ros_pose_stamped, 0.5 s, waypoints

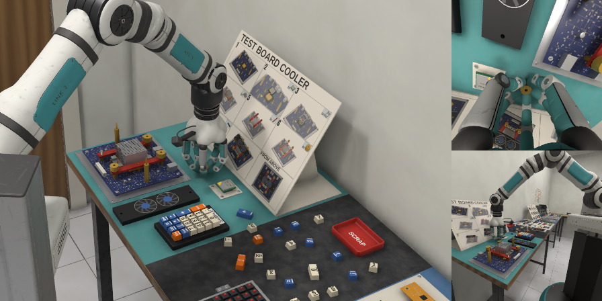R 555 -350 26, 0 0 -100, 100 -7 0, 15, tips 0 -16 146, 14 -5 146, 9 12 146, -9 12 146, -16 -6 146. Base. Camera -953 -409 1085, 83 1 -56, 3 -100 4
pose: {position: {x: 0.5547, y: -0.3497, z: 0.0260}, orientation: {x: -0.730, y: -0.683, z: 0.000, w: 0.003}}
gripper: {position: 0.0146}
thumb: {thumb_x: 0.0000, thumb_y: -0.0165, thumb_z: 0.1459}
index: {index_x: 0.0142, index_y: -0.0050, index_z: 0.1463}
middle: {middle_x: 0.0085, middle_y: 0.0115, middle_z: 0.1457}
ring: {ring_x: -0.0088, ring_y: 0.0123, ring_z: 0.1461}
little: {little_x: -0.0156, little_y: -0.0055, little_z: 0.1457}
base: {forward: 0.0000, left: 0.0000, turn_left: 0.000}

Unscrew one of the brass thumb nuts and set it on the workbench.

pose: {position: {x: 0.5549, y: -0.3486, z: 0.0176}, orientation: {x: -0.728, y: -0.685, z: 0.000, w: 0.001}}
gripper: {position: 0.0003}
thumb: {thumb_x: 0.0000, thumb_y: -0.0036, thumb_z: 0.1390}
index: {index_x: -0.0046, index_y: -0.0027, index_z: 0.1354}
middle: {middle_x: 0.0015, middle_y: 0.0005, middle_z: 0.1387}
ring: {ring_x: -0.0004, ring_y: -0.0027, ring_z: 0.1364}
little: {little_x: 0.0012, little_y: 0.0013, little_z: 0.1348}
base: {forward: 0.0001, left: 0.0000, turn_left: 0.000}
